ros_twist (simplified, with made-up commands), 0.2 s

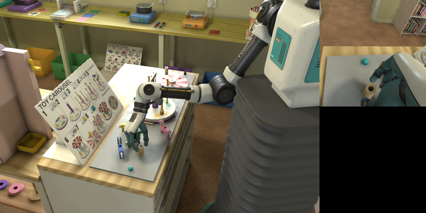R 508 -94 855, -22 31 -93, 81 59 0, 19, tips 15 23 125, 15 70 126, 6 44 74, -10 40 66, -21 39 59. Base. Camera 539 750 1652, -10 -81 -58, -99 13 0

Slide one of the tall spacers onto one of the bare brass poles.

twist: {linear: {x: 0.001, y: 0.000, z: -0.028}, angular: {x: 0.00, y: 0.00, z: 0.00}}
gripper: {position: 0.019}
thumb: {thumb_x: 0.000, thumb_y: 0.000, thumb_z: 0.000}
index: {index_x: 0.000, index_y: 0.000, index_z: 0.000}
middle: {middle_x: 0.000, middle_y: 0.000, middle_z: 0.000}
ring: {ring_x: 0.000, ring_y: 0.000, ring_z: 0.000}
little: {little_x: 0.000, little_y: 0.000, little_z: 0.000}
cmd_vel: {linear: {x: 0.000, y: 0.000}, angular: {z: 0.00}}
